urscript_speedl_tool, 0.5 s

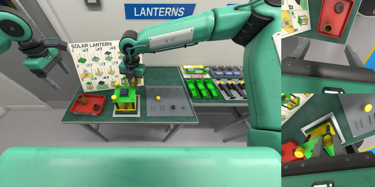R -39 365 349, -1 100 -1, 96 0 -29, 23. L -359 297 317, 0 100 1, 1 1 -100, 90. Base. Head 0 52. Camera 513, 0 79 61, 100 0 0

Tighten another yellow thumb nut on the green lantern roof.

speedl(in_tool([-0.002, 0.001, 0.001, 0.00, -0.01, 2.25]), a=5) # right
rq_move(255) # right
speedl(in_tool([0.000, 0.000, 0.000, 0.00, 0.00, 0.00]), a=5) # left
rq_move(47) # left
set_base([0.000, 0.000, 0.000])
set_head([0.00, 0.00])
